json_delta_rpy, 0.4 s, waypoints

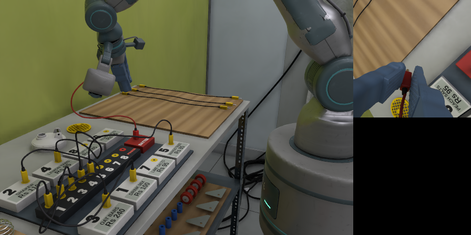R 565 -177 1021, -11 -46 -88, -6 89 -46, 12. Base. Camera 395 750 1283, 2 -93 -36, -100 -2 0

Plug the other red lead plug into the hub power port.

{"arm": {"position": {"x": -6.9, "y": 87.8, "z": 0.8}, "rotation": {"roll": 13.4, "pitch": -17.5, "yaw": -22.7}, "grip": 0.00}, "base": {"forward": 0.1, "left": 0.1, "turn_left": 0.0}}
